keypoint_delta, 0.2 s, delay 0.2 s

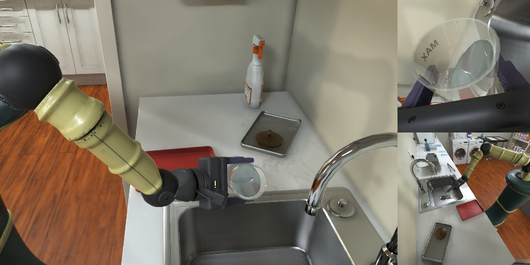R 114 528 611, 86 27 43, 2 83 -56, 77. Camera 647, 0 55 84, 100 0 0

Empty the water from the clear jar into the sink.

R501510483501467485499472542
